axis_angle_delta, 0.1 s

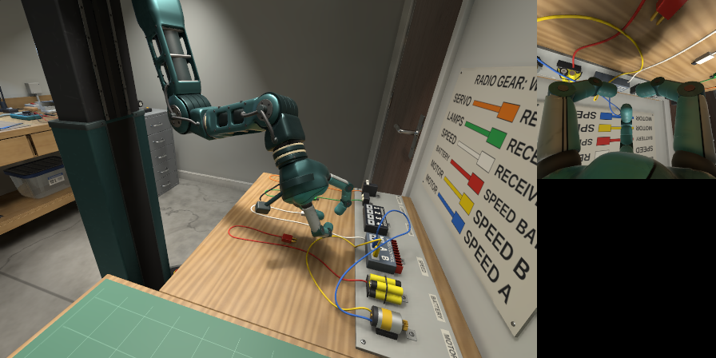R 534 -206 72, 58 18 -80, 7 96 26, 31, tips 0 -24 136, 20 12 136, -21 12 137. Base. Camera 457 -636 353, -12 90 -42, 99 15 5

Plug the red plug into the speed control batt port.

position: -1.9 0.2 0.0; rotation: 0.65 -0.22 -0.72 23.6; gripper: 3.1; thumb: 0.0 0.0 0.0; index: 0.0 0.0 0.0; middle: 0.0 0.0 0.0
base: 0.0 0.0 0.0
